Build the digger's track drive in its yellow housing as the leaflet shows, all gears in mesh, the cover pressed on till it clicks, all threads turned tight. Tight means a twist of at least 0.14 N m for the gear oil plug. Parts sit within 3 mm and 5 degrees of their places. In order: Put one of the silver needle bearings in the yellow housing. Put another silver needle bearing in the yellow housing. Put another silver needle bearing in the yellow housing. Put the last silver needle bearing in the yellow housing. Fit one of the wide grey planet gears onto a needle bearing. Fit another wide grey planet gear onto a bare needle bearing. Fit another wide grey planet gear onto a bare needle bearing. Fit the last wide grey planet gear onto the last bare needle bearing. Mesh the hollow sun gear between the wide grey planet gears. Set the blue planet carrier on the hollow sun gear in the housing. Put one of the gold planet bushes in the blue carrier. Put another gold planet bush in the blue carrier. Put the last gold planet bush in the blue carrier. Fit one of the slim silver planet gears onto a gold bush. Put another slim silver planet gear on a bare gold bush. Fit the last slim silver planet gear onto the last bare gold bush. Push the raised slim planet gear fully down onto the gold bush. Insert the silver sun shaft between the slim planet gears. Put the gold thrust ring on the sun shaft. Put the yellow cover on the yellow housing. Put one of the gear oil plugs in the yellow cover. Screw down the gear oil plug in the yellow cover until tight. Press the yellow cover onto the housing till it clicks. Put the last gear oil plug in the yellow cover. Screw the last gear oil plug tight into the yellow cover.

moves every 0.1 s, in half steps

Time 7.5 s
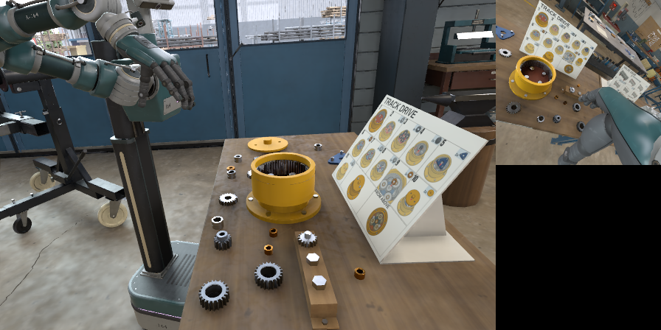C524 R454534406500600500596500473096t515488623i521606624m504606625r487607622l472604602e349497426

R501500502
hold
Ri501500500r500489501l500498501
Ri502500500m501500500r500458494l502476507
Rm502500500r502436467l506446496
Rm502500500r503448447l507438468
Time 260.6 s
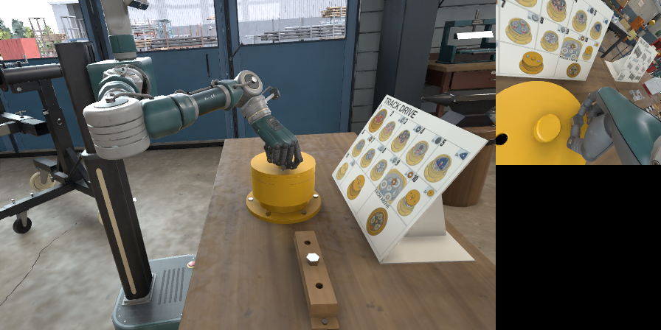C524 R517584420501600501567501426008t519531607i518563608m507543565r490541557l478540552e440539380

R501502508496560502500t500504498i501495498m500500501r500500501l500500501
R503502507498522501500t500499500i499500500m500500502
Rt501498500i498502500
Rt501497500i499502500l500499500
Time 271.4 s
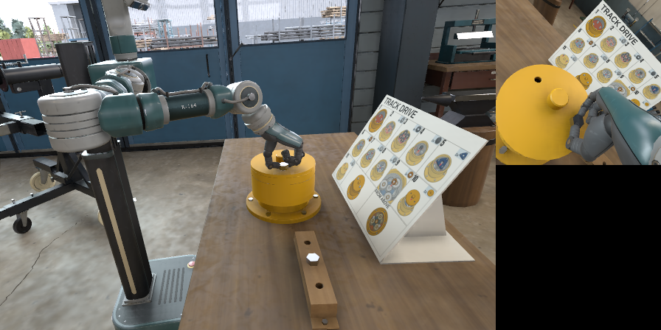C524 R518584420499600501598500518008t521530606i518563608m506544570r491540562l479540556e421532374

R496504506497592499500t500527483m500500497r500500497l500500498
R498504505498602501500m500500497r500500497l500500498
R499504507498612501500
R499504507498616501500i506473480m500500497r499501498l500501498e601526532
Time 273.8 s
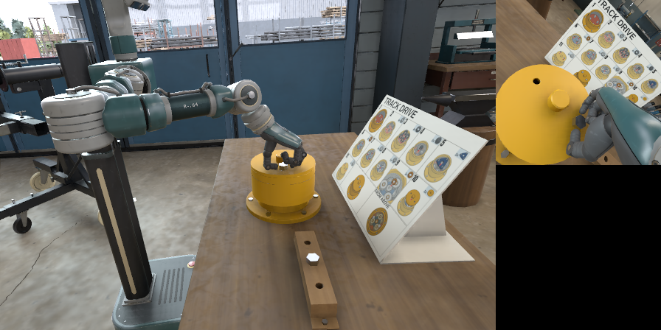C524 R518585420499600500597501526018t517524607i517570608m506544574r490540566l479539559e422533374

R501494502504414498500t501505500i501495500
R500496504504412498500t501510500
R500496504504414498500t500509500i500495500
R499496503501440497500t499497500i500495500
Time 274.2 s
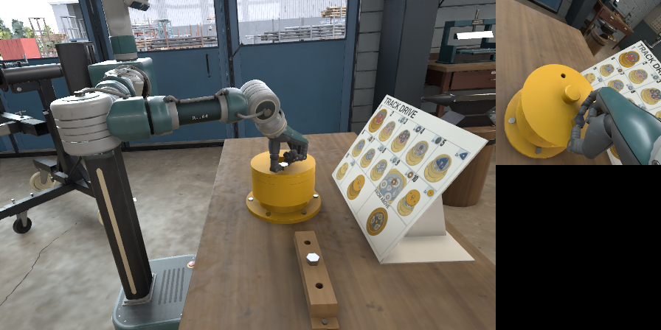C524 R518585420499600500565500576010t518530607i518565608m506544574r490540566l479539559e427535375

R500496504500478500500i500495500
R497498503500526500500t500505496i501492496m500500499r500500499l500500499
R496500500498566501500t502519491i503484490m500500497r500500497l500500498
R495500498498586501500l501500497
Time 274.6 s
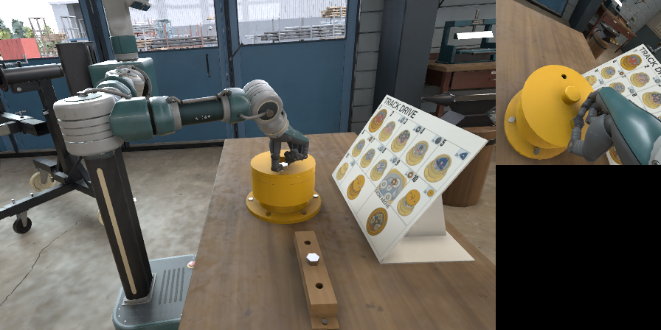C524 R518584420500600500572500569009t517528606i518562607m506544573r490540565l478539558e425534375

R496500500498588501500t502516493i503485492m500500497r500500497l501501497
R495502502498586501500t502519491i504482489m500500497r500500497
R495504502498586501500t502521489i505479487m500500497l501501498
R495504502497590499500t502524487i505477485m500500497r500500497l500500498
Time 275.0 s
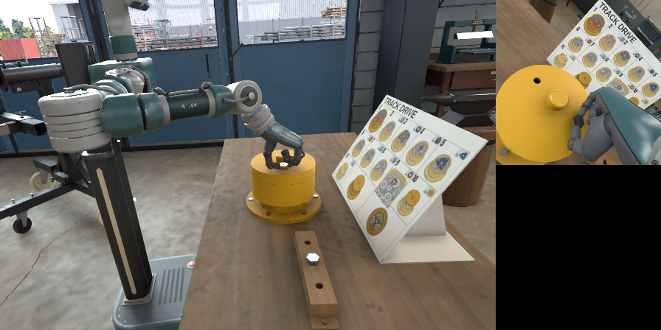C524 R518584420499600501599501515008t518530607i518562608m506544569r490540561l479540555e422533374

R495504504497594499500t502526484i506475482m500500497l500500498
R496504506498604501500t502527483i506474481m500500497r500501497l500500498
R496504506498612501500m500500497l500501498
R497504508498616501500m500500497r500501498l500501498e602522534
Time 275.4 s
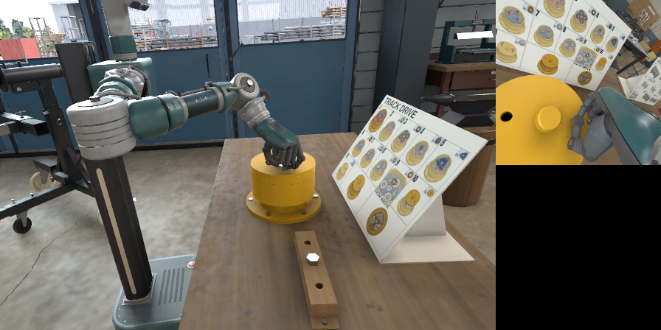C524 R517584420500600501584500446008t518530607i518563608m506544565r490541558l479540553e434538377

R499502507498610501500
R499502507498572501500t502525484i506474482m500501498r500501499l500501499
R501502506
Rt502524485i505475483r500501499
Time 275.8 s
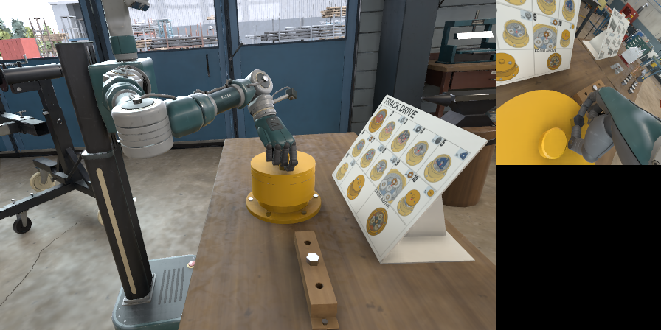C524 R517584420501600501545500411008t518530607i518563608m506545563r490542557l478542551e447540383

R501502506498500501500
Rt502523486i505476484r499501499
Rt502522486i505477484
Rt501517491i503481489r500501500
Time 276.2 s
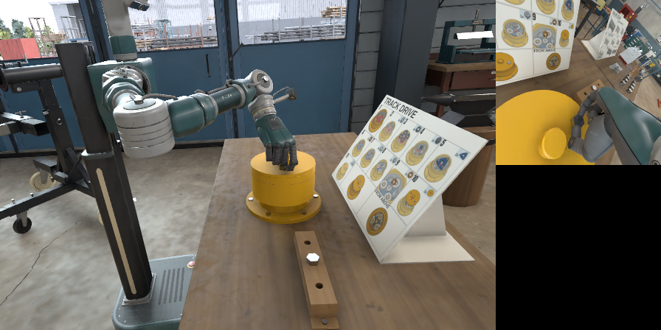C524 R517584420500600500545500411008t518530607i518563608m506545562r490543556l478542551e448540383

Rt500506497i501493497r501500500
Rt500499500i501500500
R502504505t500498500i500501500
Rt501497500i500502500
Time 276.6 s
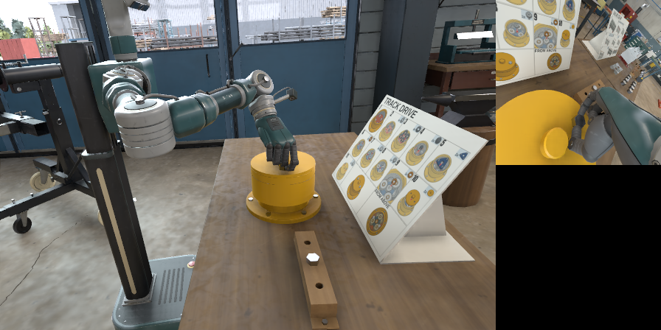C524 R517585421500600500545500411010t517530607i518564608m506545562r491543556l478542551e448540383

Rt501497500i500502500
Rt500494501i499506499m500500502r500499501l500499501
Ri499505499m500499506r499500503l500500503
Rt499496500i499503500m500498507r499499504l500499503
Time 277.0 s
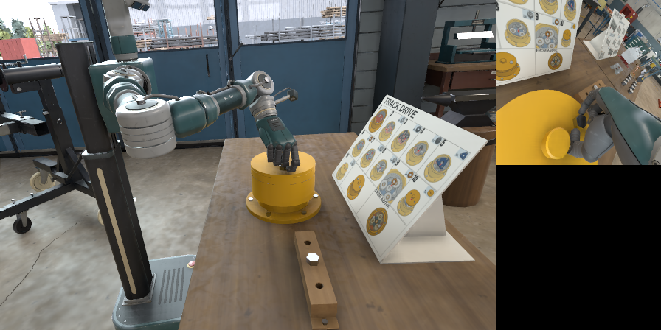C524 R518585421500600500546500411018t517524607i518569608m506544565r491542557l478541552e448540383

Rt499500499m500499507r500498507l501497504
R498498501500492500500i500499500m500500506l501498505
R498498501502456499500r500499505l500500503
R497498499502414499500l500501503
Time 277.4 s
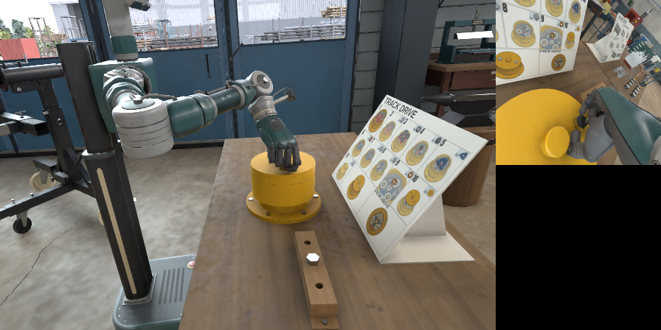C524 R518585421500600500556500417018t517524607i517569608m506543573r490540564l479539558e445540382

R497498497502390499500m500500501l500500502
R499498498500386500500m500500501r500500501
R502498499502392499500
R503498501502400499500
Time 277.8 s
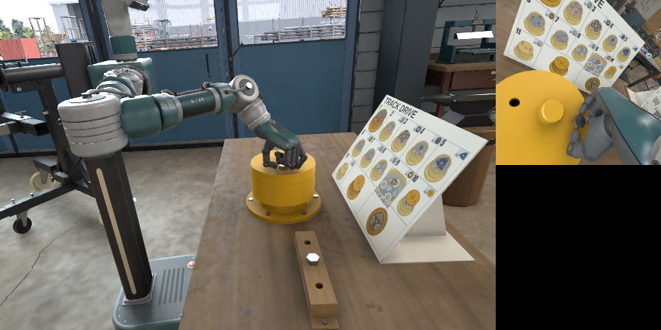C524 R517585420498600500598502480017t517524606i517569608m506543574r490540566l478539559e426535375

R501498502504406498500
R499496503503412497500
R499496503503414497500t501501500i500499500
R499496503504414498500t501507500i500495500
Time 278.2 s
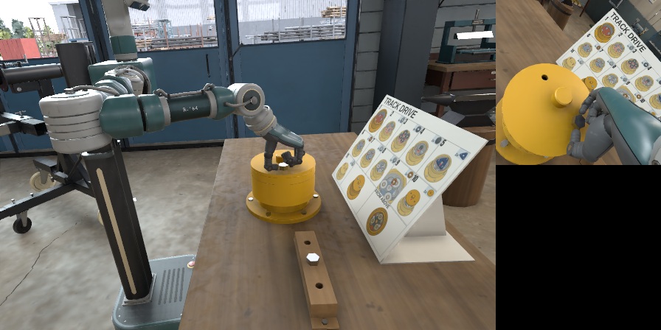C524 R518585420499600500590501543017t517524606i517569608m506544574r490540566l478539559e422533374

R502496504504412498500
R500496504501418497500t500504500i500495500
R500496504501446497500t500497500i501495500
R497498503500486500500t500503497i501494497m500500499
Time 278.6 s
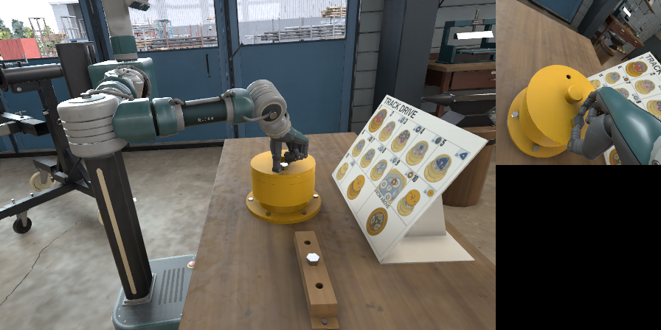C524 R518585420500600500557500582011t517528607i518563608m506544574r490540566l478539559e428535376

R496500502499536503500t501515492i503485491m500500497r500500498l501500498
R496500500498572501500t503526486i505479485r500500497
R496500500498586501500t503527486i505477484m500500497l501501497
R496502500498586501500t503528483i506474482m500500497r500500497
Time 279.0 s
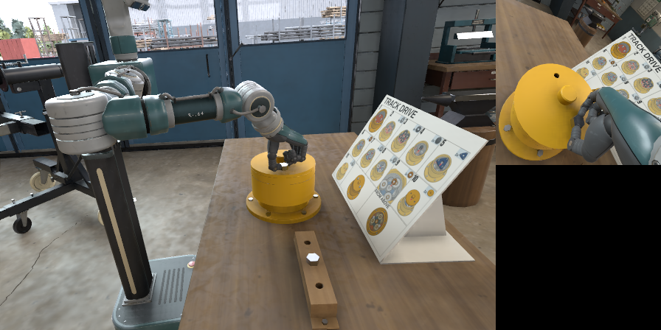C524 R518584420500600500584500554009t518529606i518562607m506544571r490540564l479539557e423533375

R496504502498586501500t503528483m500500497r500500497l501500498
R495504502498588501500m500500497r500500497l500500498
R497504503497590499500m500500497r500500497l500500498
R497504503497596499500
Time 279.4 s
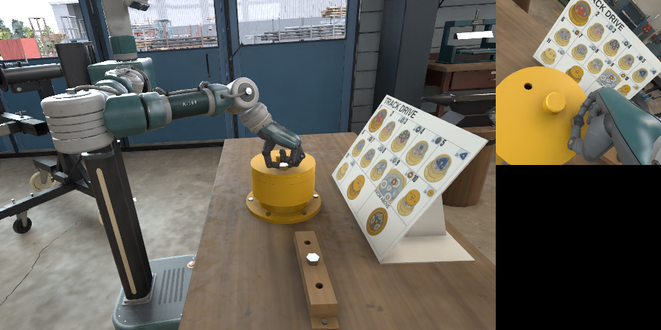C524 R518584420500600500600500496008t518530607i518563608m506544567r490540560l479540555e423533375

R498504505498606501500t503526484i506475482m500500497r500501497l500501498
R498504505498614501500e592526525
R499504507498616501500t502524485i505476483m500500497l500501498
R499504507498602501500t501517491i504483490m500500499l500500499
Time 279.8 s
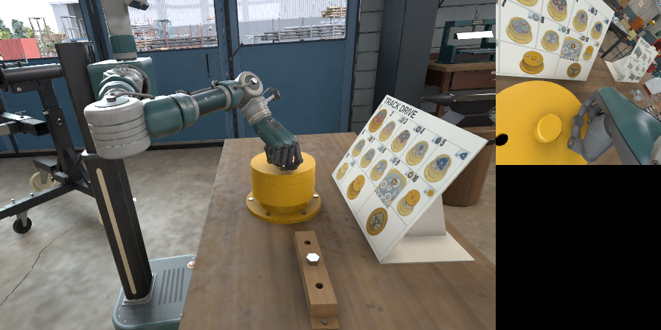C524 R517584420500600501568500426008t518530607i518563608m506544564r490541558l479541552e440539380

R499504507498562501500t500504498i501495498m500500501r500500501l500500501
Rt500499500i500501500
Rt501498500i500501500
R500502504t501497500i500502500
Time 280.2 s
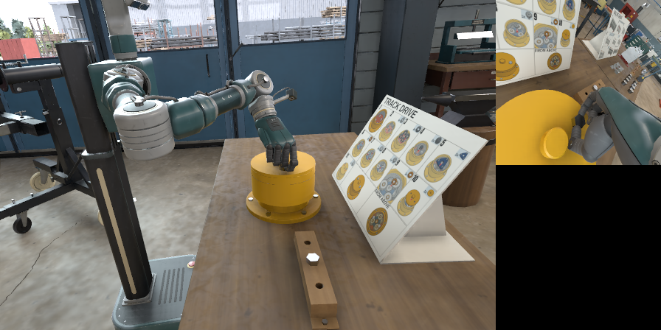C524 R517585421501600501545500411009t518529607i518564608m506544565r490541559l478541553e447541383

Rt501497500i500502500
Rt499495500i499505500m500500503r500500502l500499501
Rm500500505l501498503
Rt499496500m500500506l500499504
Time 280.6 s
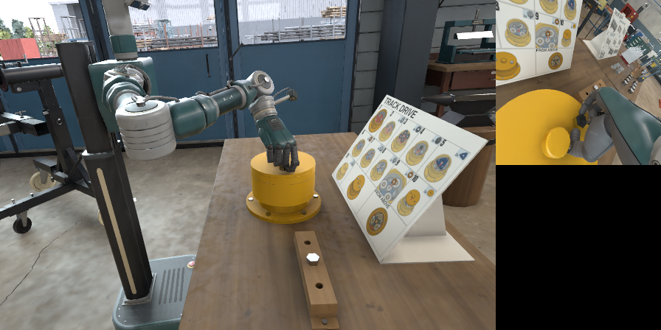C524 R517585421500600500546500411017t518525607i517569608m506544568r491540560l478540554e448541383

R498498501t499500500m500500505r500500502l500499504
R498498501500488500500t500501500m500500504l500500503
R499500498500446500500r500500502
R499500498500408500500r500500502l501500501
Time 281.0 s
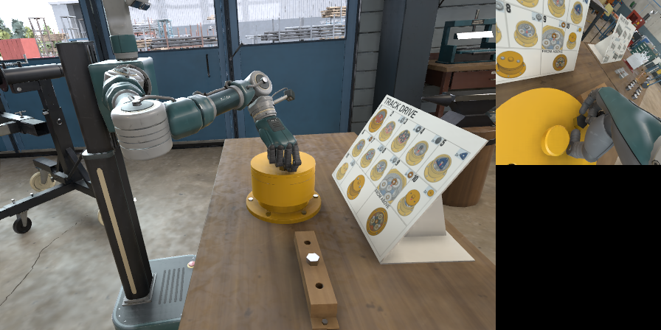C524 R518585421500600500559501419017t517524607i517570608m506543573r491540562l478539559e444540381

R498498496502388499500m500500501
R497498499502386499500r500500502l500500501
R500498500502394499500r499500502
R501498502502402499500
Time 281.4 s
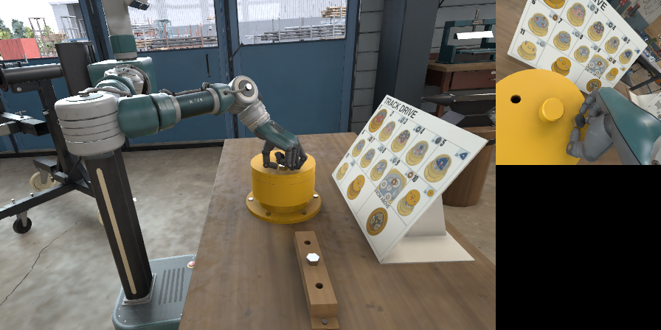C524 R517585420499600500599501484017t517525607i517570608m506543574r490540565l479539560e426534375

R502498504504408498500
R501496502504412498500r500500501
R499494503503414497500t500502500i500497500
R500494504503412497500t500505500i501494500
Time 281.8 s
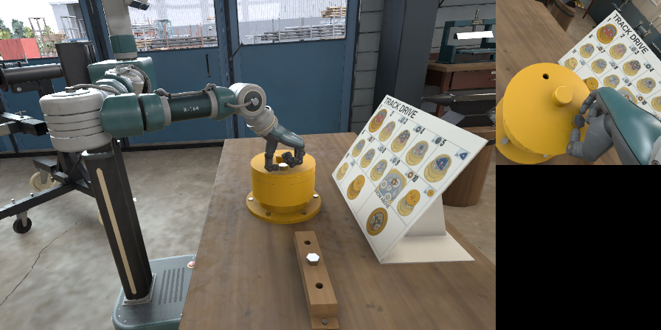C524 R518585420499600500589501545016t517525607i517569608m506543574r490540566l478539560e422532375

R500496504504412498500
R500498504502422499500i501494500
R500498504502454499500t500500499i500497499
R497498503500496500500t501511495i502487493m500500498r500500498l501500498
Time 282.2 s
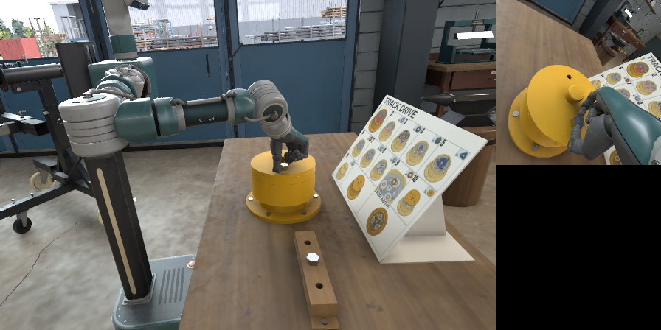C524 R518585420500600500556500583010t517528607i518563608m506543574r490540566l478539560e429535376

R496498502498544501500t502522488i504480486m500500497r500500497
R496500500498576501500t503527485i505477483m500500497l501500497
R496500500500588500500m500500497r500500497l501500497
R496502502498586501500t503528482i505473481m500500497r500500497
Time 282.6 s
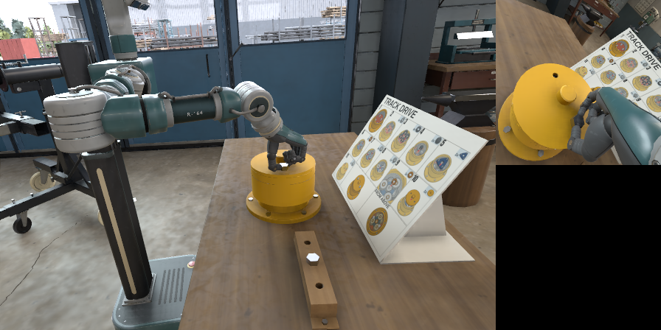C524 R518585420500600501586500551008t518530607i519563608m506543571r490540563l479539557e422532375

R496504502498584501500m500500497l501500498
R496504502498588501500m500500497r500500497l500500498
R497504503498592501500
R497504503498598501500t502526483i505474482m500500497r500501497l500500498
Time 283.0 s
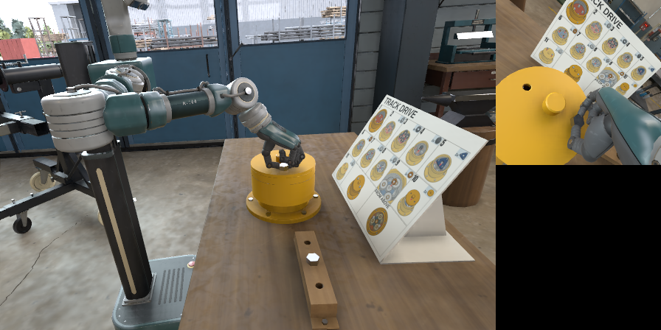C524 R517584420500600501600500492008t518531607i518563608m506544567r490540559l479539554e424533375

R498504505498608501500t502525484i505475483m500500497l500501498
R498504505498614501500t502524485i505476484m500500497r500501498e598528529
R499504507498618501500t502523486m500501498r500501498
R499502507496598502500t501514493i503485493r500500499
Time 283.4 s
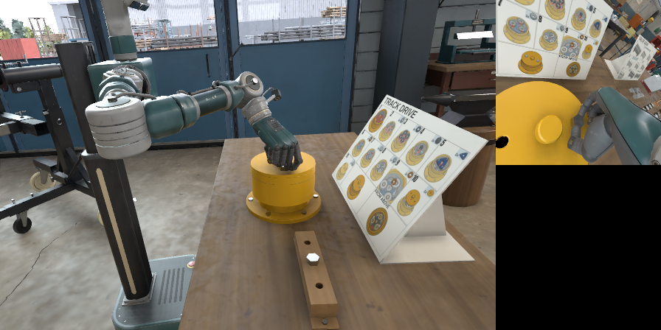C524 R517585420501600502565501424008t518530607i518563608m507544564r490541557l479540552e441539380

R499502507496554502500t500501499i501498499m500500501r500500501
Rt500499500i500501500l500499501
Rt501498500i500502500
Rt501497500i500502500
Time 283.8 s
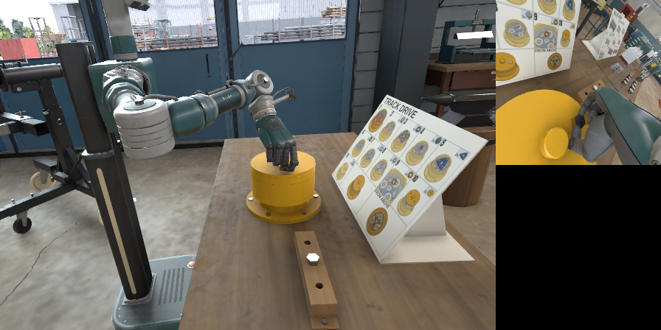C524 R517585421501600500546500411010t518529607i518565609m506544565r490541558l478540553e448541383

Rt501497500i500502500
Rt499495500i499505499m500499504r500500502l501500502
Rt499497500i499504499m500500506r500500504
Rm500500506r500499503l500501504
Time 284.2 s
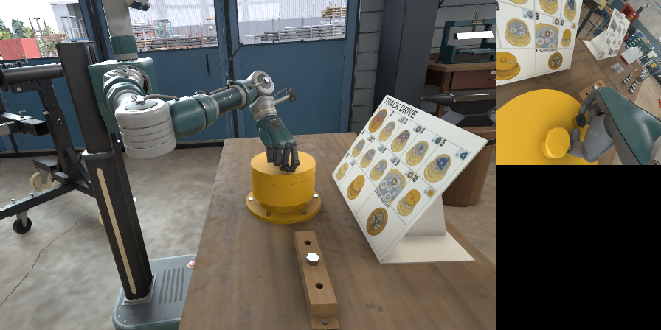C524 R517585421500600500546500411016t517525607i517569608m506543568r490541560l479539554e448541383

Rm500500505r500500502l500500503
R500500500500480500500m500500504r500500502l500500504
R499500498500438500500r500500502
R498500496502402499500r500500502
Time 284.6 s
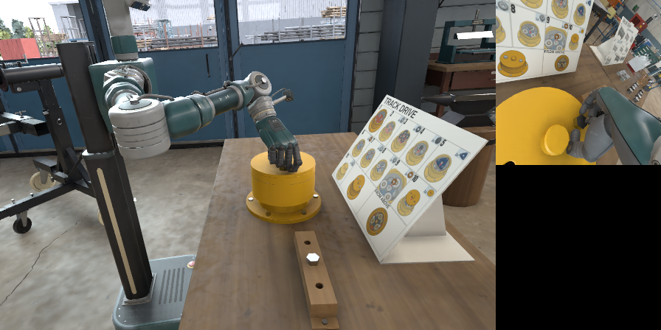C524 R518585421499600500562500421017t517524607i517570608m506543574r490541563l479539559e443540381

R499498498502386499500r500500502
R500496500502388499500r500500502
R501496502501396497500
R501498502504402498500
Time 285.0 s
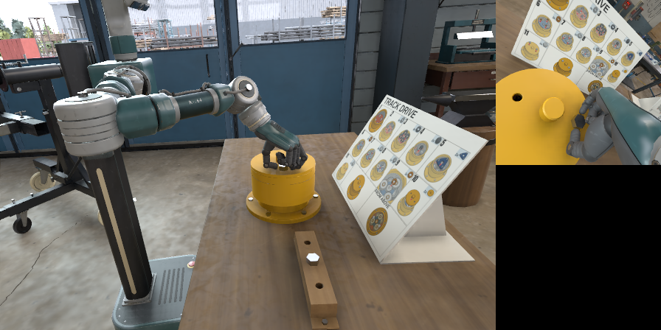C524 R517585420499600500599501487017t517524607i517570608m506543574r490540565l479539559e425534375

R501498502504408498500
R501496502503414497500
R502494504503416497500t500503499i500497500
R500494504504414498500t500505499i500495500
